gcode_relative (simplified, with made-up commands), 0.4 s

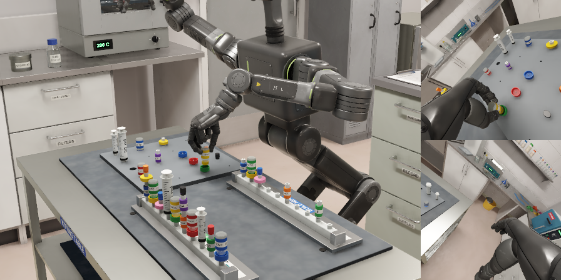R 369 -395 1273, 0 0 -100, 100 0 0, 96, tips 15 -12 123, 21 106 124, 4 106 125, -13 107 122, -28 104 102. L 468 256 944, 0 -1 -100, -94 34 -1, 14, tips 16 -30 125, 25 -58 127, 6 -61 125, -10 -43 56, -22 -41 51. Base. Camera 1241 1654 1534, -46 -82 -33, -87 50 -2

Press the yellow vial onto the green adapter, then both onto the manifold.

T2 G91 G1 X1.9 Y0.0 Z-9.0 A-0.6 B0.5 C0.0 S0.1
T2 M100 (thumb) -1.4 0.4 0.8
